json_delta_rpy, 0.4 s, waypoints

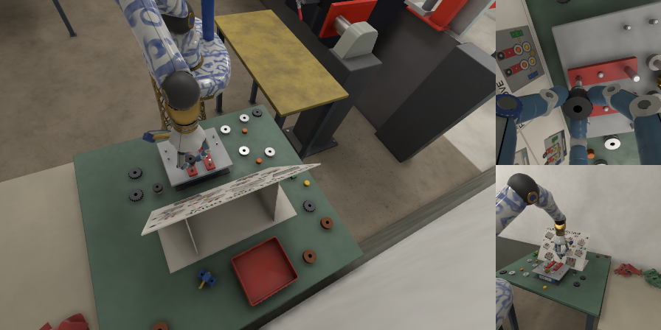R 540 -124 133, 1 -2 -100, -75 66 -2, 24, tips 0 -20 146, 16 9 146, -18 10 146. Base. Camera 914 -191 725, -42 31 -85, 42 90 12

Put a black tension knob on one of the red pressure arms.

{"arm": {"position": {"x": -0.6, "y": 0.0, "z": -22.3}, "rotation": {"roll": 0.2, "pitch": 0.0, "yaw": 0.0}, "grip": 0.06, "thumb": {"thumb_x": 0.0, "thumb_y": 10.9, "thumb_z": -4.7}, "index": {"index_x": -13.9, "index_y": -8.1, "index_z": -7.3}, "middle": {"middle_x": 13.9, "middle_y": -8.2, "middle_z": -6.5}}}
